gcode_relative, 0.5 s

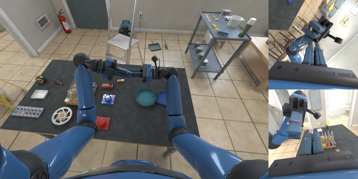R 558 47 1174, 3 100 -4, 100 -3 0, 8. L 519 46 1203, 0 -94 -35, 43 -31 85, 7. Base. Camera 104 3 1642, 59 2 -81, 4 -100 0

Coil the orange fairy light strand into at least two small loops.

T1 G91 G1 X0.0 Y0.0 Z0.0 A0.0 B0.0 C0.0 S0.0
T2 G91 G1 X0.0 Y0.0 Z0.0 A0.0 B0.0 C0.0 S8.6
